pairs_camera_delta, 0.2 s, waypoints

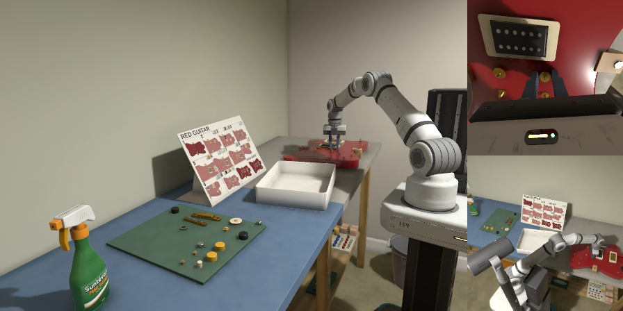R 538 -44 1709, 5 96 26, 93 5 -36, 25. Base. Camera 501, -5 -96 -26

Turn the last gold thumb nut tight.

position x=+0 y=+0 z=-1 rotation rx=-1.0 ry=-17.4 rz=-4.8 | base forward=+0 left=+0 turn_left=+0.0
